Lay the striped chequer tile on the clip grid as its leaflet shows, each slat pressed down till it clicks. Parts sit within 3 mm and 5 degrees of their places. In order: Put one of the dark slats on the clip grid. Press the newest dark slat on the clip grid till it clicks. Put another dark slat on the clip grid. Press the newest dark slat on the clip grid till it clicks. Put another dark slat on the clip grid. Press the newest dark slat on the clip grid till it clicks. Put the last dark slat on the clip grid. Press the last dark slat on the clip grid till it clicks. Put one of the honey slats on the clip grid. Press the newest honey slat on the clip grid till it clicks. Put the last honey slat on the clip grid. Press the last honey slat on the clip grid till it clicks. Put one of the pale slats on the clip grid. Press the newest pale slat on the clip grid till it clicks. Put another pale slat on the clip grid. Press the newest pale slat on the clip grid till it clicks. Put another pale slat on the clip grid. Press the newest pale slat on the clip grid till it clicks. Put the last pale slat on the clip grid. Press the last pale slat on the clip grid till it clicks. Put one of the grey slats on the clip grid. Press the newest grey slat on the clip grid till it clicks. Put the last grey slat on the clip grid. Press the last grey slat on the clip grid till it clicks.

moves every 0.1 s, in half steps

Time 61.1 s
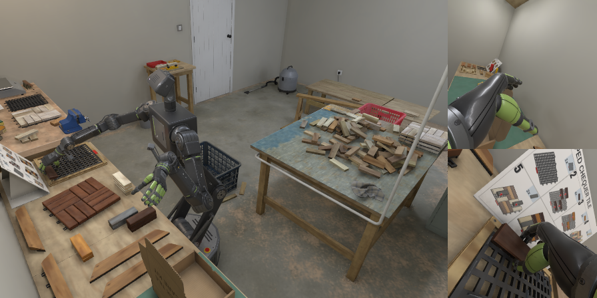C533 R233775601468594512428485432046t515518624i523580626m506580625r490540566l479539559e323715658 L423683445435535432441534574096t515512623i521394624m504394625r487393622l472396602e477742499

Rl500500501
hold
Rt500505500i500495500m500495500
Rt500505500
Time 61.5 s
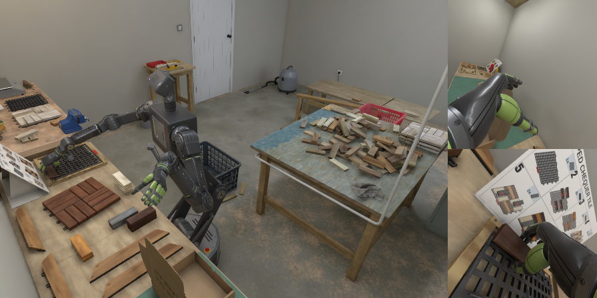C533 R233775601468594512428485432046t515516624i523578626m506577625r490540566l479539560e323715658 L423683445435535432441534574096t515512623i521394624m504394625r487393622l472396602e477742499

Rt500505500i500495500m500495500
Rt500504500i500498500m500498500
Rt501522496i499490498m500491497r500500498l500500498
Rt503538488i499482496m500483494r500500497l501500497
Rt504541485i498479495m500481493r500500497
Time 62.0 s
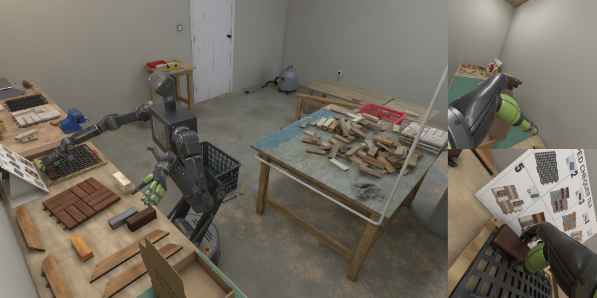C533 R233775601468594512428485432041t515519624i524576625m506575625r490540564l479539558e323715658 L423683445435535432441534574096t515512623i521394624m504394625r487393622l472396602e477742499

R502496501t504539487i498479495m499480494r500500497l501501497
Rt503535489i498480495m499481494r500500497
Rt503531491i499483496m499484495r500500497l500500498
Rt502526493i499486497m500487496r500500497l500500498
Rt502520495i499489498m500490497l500500498
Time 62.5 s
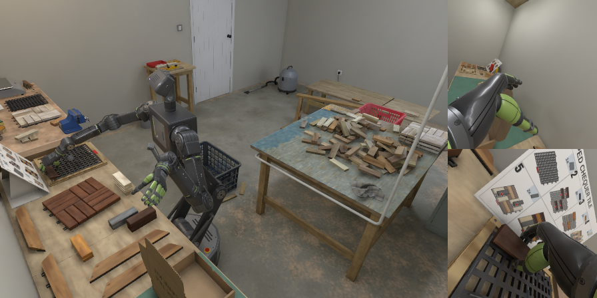C533 R233775601468594512428485432042t515518624i524575625m506575625r490540559l479540553e323715658 L423683445435535432441534574096t515512623i521394624m504394625r487393622l472396602e477742499

Rt501516497i499491499m500492498r500501497l500501498
R500496500t501515497i499492499l500501498
Rt501516497i499491499
Rt502519496i499490498m499491497r499501499l500501499
Rt502523495i499488498m499489497
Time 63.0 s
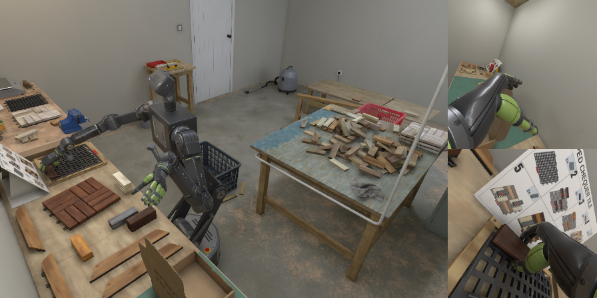C533 R232775601468594512428485432042t515518624i524575626m506575625r490541557l478541552e323715658 L423683445435535432441534574096t515512623i521394624m504394625r487393622l472396602e477742499

Rt502524495r500501499
R502496501t502525494i499487497m500488497r500502499
R504488502503500499500
R504478502504500497500
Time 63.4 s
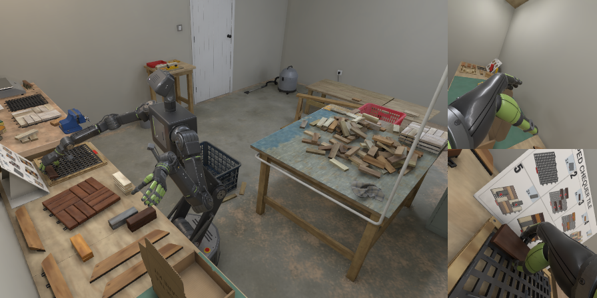C533 R232774601469594513428486432042t515518624i524575625m506575625r490543556l478542551e322715658 L423683445435535432441534574096t515512623i521394624m504394625r487393622l472396602e477742499

R506474505506502492500
R511476510510502489500
R515482514513500488500
R517488515511500488500
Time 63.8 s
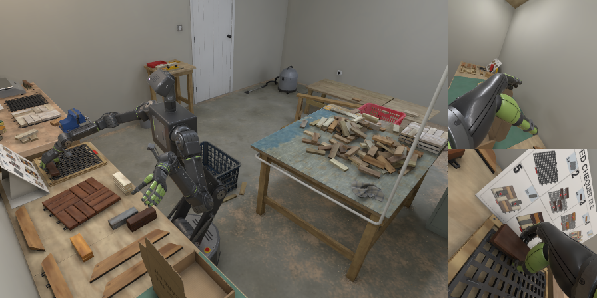C533 R235770603476595521427497432042t515518624i524575625m506575625r490543556l478542551e321712658 L423683445435535432441534574096t515512623i521394624m504394625r487393622l472396602e477742499

R512492511506502492500
hold
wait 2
Rt502524495i499488498m500489497
R502500501496498503500
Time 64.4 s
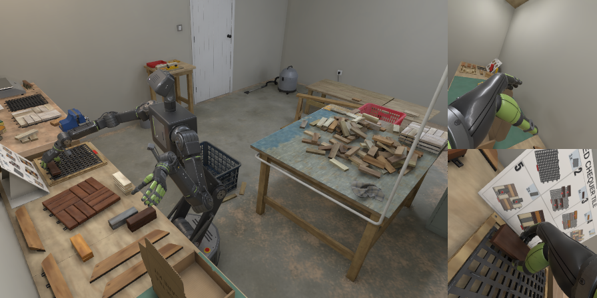C533 R236770604479595522426499432042t515518624i524575625m507575625r490543556l478542551e321711658 L423683445435535432441534574096t515512623i521394624m504394625r487393622l472396602e477742499

R501510498487492504500
R503516499480492508500
R504516502482496509500t502522495i498489498
R504512505490498506500
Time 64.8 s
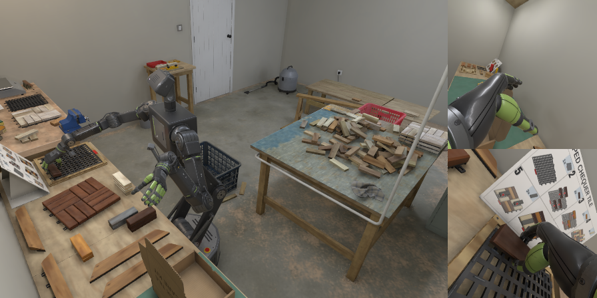C533 R236774603473596510430488430042t516518624i524575625m507575625r490543556l478542551e323714662 L423683445435535432441534574096t515512623i521394624m504394625r487393622l472396602e477742499

R500506504
R498504504503500504500
R500506500505502507500
R504506500507500508500
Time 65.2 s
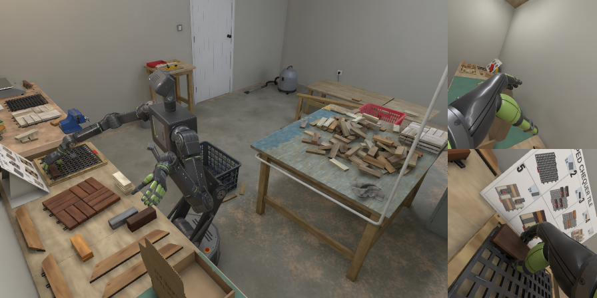C533 R235775604470594512430486430042t516518624i523575625m507575625r490543556l478542551e324715662 L423683445435535432441534574096t515512623i521394624m504394625r487393622l472396602e477742499

R507502504505500503500
R508500506504500497500t502524495i499488498m499489497
R504500502506500492500
R501502498508500493500t501515498i499492499m500493498
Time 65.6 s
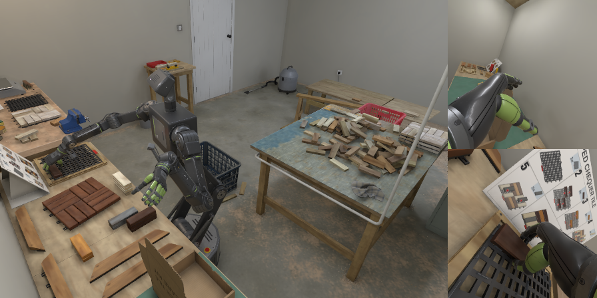C533 R236775604472595516430492429042t515519624i524576626m506575626r490543556l478542551e323715662 L423683445435535432441534574096t515512623i521394624m504394625r487393622l472396602e477742499

R501502498505500496500t500502500i500498500m500498500
R502500501t501498500i500501500m500501500
Rt501496500i500504500m500503500
Rt500494500i500506500m500506500r500499501l500499501
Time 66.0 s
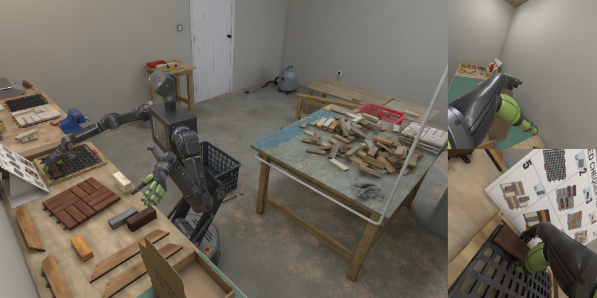C533 R236776604474595518430494429048t515515624i524579626m506578626r490543556l478542551e323714660 L423683445435535432441534574096t515512623i521394624m504394625r487393622l472396602e477742499

Rr500500503l500499504
Ri500502500r500499504l500499503
Rt500499500r500498507l501499505
R502492501l501499504
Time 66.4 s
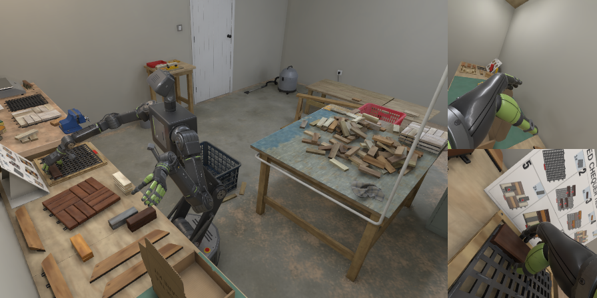C533 R236776604473595518430493429056t515511625i524582626m506582626r490541562l478540556e323715660 L423683445435535432441534574096t515512623i521394624m504394625r487393622l472396602e477742499

R502478501r500499505l501499504
R502466501498500499500r500500502l500500502
R501468503494498499500r500500501l500500501
R496474498487496498500
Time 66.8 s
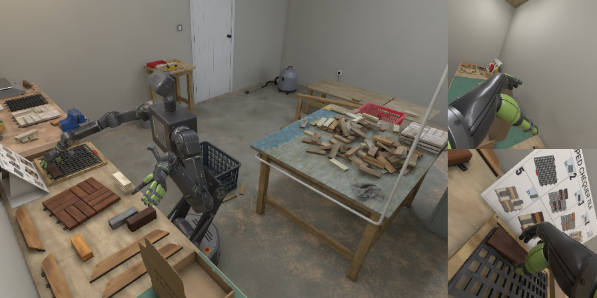C533 R236770604474595514431492429056t515511625i524582626m506582626r490540565l479539559e323713662 L423683445435535432441534574096t515512623i521394624m504394625r487393622l472396602e477742499

R486482488483496498500
R475488478481496497500
R472494472482496495500
R475496478486496497500
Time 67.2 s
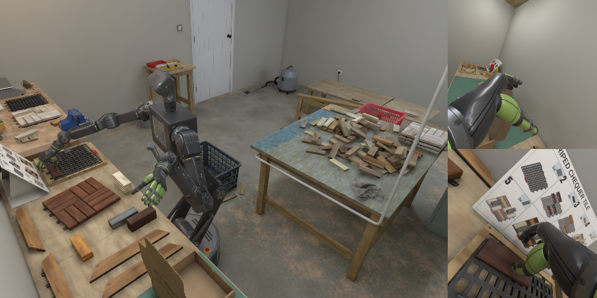C533 R231769599477597501432484428056t515511625i524582626m506582626r490540566l479539559e321713657 L423683445435535432441534574096t515512623i521394624m504394625r487393622l472396602e477742499

R488498489
R498498499497500501500
R504496502
hold
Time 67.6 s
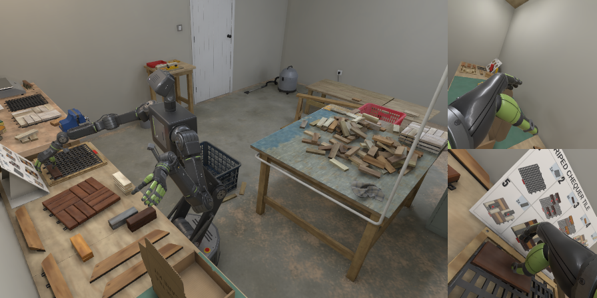C533 R230769598476597499433483428056t515511625i524582626m506582626r490540566l479539559e321713654 L423683445435535432441534574096t515512623i521394624m504394625r487393622l472396602e477742499

hold
hold
hold
R503498499
hold
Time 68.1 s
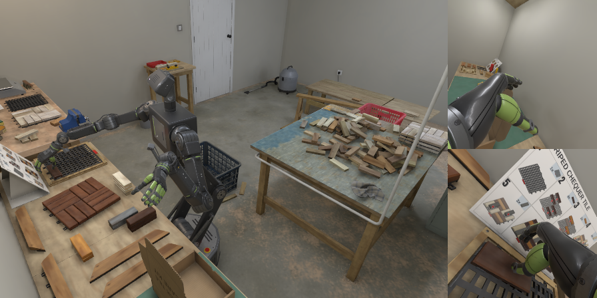C533 R230769598476597499433483428056t515511625i524582626m506582626r490540566l479539559e321713654 L423683445435535432441534574096t515512623i521394624m504394625r487393622l472396602e477742499

hold
R504498502
hold
R501498503
R496494516503500490500
